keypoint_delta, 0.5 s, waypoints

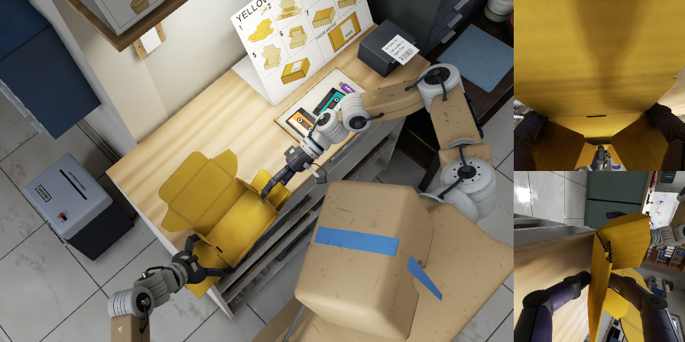R -56 1268 504, -71 41 -57, -25 -90 -35, 14, tips 0 -18 146, 0 13 146. L -182 1327 376, 55 61 57, -72 0 69, 103, tips 0 59 147, 0 -61 147. Base. Camera 1347, -6 91 41, 100 6 0

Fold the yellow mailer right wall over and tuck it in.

R490476485555577561533591539t500498500i500502500 L499501500508499495495500504t500497500i500505501 B500500500
